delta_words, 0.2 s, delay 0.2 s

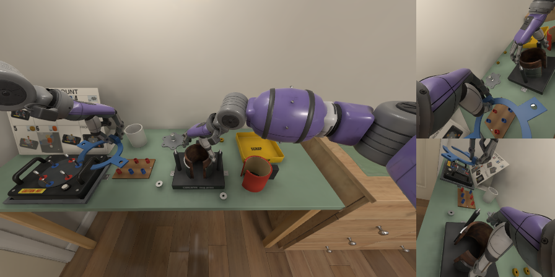R -34 370 341, -1 100 -1, -82 0 57, 96, tips 15 -17 121, 21 110 122, 4 111 123, -12 111 120. L -287 281 317, 0 100 0, -42 0 -91, 8, tips 15 -35 124, 24 -57 125, 7 -58 125, -10 -43 55. Base. Head 0 42. Camera 1304, 0 67 74, 100 0 0

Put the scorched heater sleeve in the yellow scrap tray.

R down 13 tipaway 0t500503500i500497501m500485502r500485502 L right 0 close 8t502483494i498509497m499508496r500500500 B500500500
